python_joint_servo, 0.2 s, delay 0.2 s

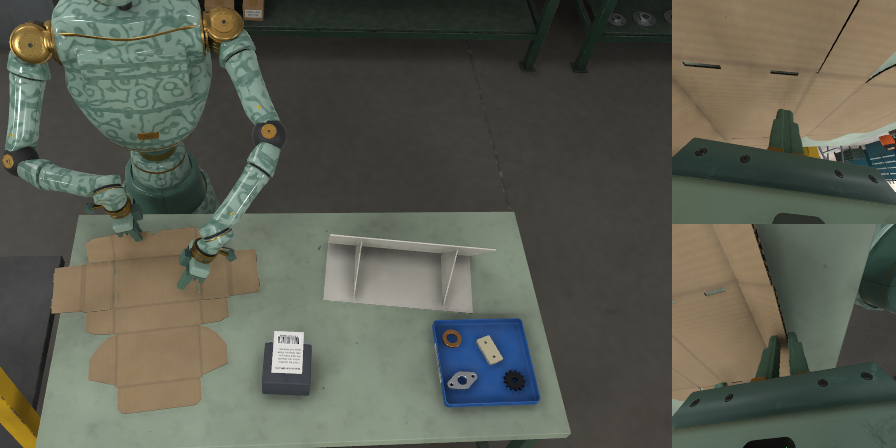R joints 39 21 -56 102 82 -112 6, 404 -54 59, 2 20 -98, -100 1 -2, 13. L joints 71 21 -95 62 111 -46 -53, 571 57 41, 18 -52 -84, 98 -2 22, 0. Torso joints 371. Base. Camera 1564 184 1699, -56 16 -81, 18 98 7
right.servo_j([0.687, 0.368, -0.982, 1.781, 1.429, -1.960, 0.113])
right.gripper.move(0.013)
left.servo_j([1.240, 0.374, -1.663, 1.078, 1.934, -0.796, -0.924])
left.gripper.move(0.000)
torso.move(0.371)
base.move(0.000, 0.000, 0.000)

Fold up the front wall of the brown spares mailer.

right.servo_j([0.687, 0.364, -0.979, 1.759, 1.446, -1.959, 0.109])
right.gripper.move(0.007)
left.servo_j([1.188, 0.297, -1.646, 0.963, 1.930, -0.790, -0.969])
